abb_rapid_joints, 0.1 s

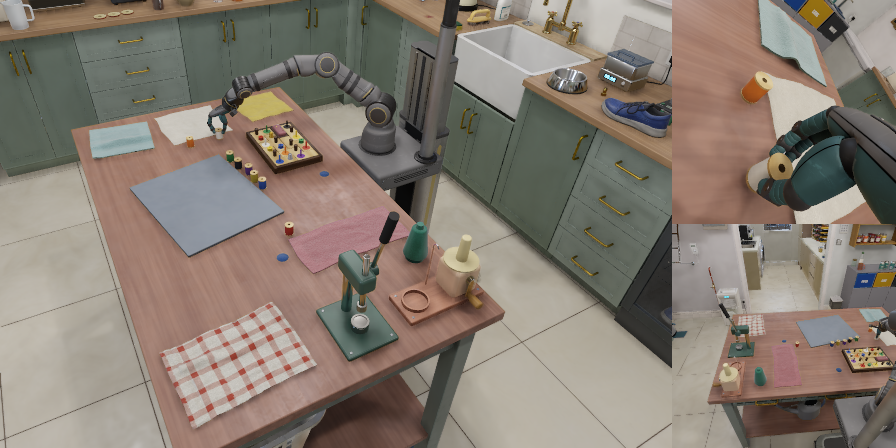R joints 46 49 36 65 -54 43 45, 609 -282 45, 1 0 -100, 74 -68 0, 21, tips 13 23 104, 20 55 105, 6 56 105. Torso joints 523. Base. Camera 1108 1440 1084, -39 -65 -65, -87 49 4
MoveAbsJ [45.5,49.4,35.6,65.2,-53.7,43.1,45.0], vmax, fine, tool0;
g_MoveTo 20.6;
Set_thumb [13.3,22.7,104.3];
Set_index [19.7,55.4,105.3];
Set_middle [5.8,56.5,105.0];
Set_torso [522.7];
Set_base [0.0,0.0,0.0];

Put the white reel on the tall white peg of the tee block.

MoveAbsJ [47.5,40.5,36.5,75.3,-52.1,42.7,48.2], vmax, fine, tool0;
g_MoveTo 5.9;
Set_thumb [14.0,32.7,102.1];
Set_index [19.1,51.0,104.3];
Set_middle [5.6,51.2,103.6];
